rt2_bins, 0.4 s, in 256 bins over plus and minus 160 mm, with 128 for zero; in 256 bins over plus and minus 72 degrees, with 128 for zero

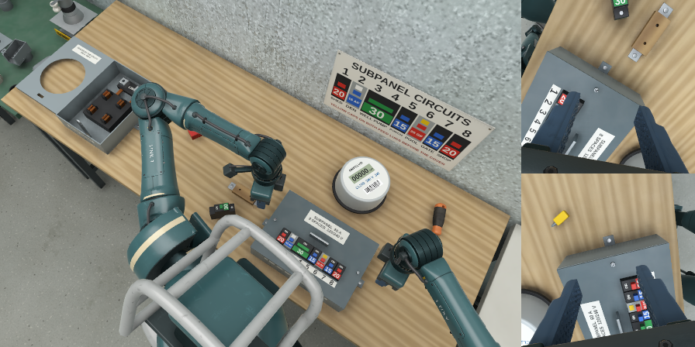R 404 -128 1045, 0 -1 -100, -97 -25 1, 55. L 310 209 1044, -1 1 -100, 82 57 -1, 55. Base. Camera 52 -62 1977, 28 31 -91, 76 -65 1

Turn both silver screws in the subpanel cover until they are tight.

1 128 128 128 128 128 128 128 128 128 128 128 128 128 128 128 128 128
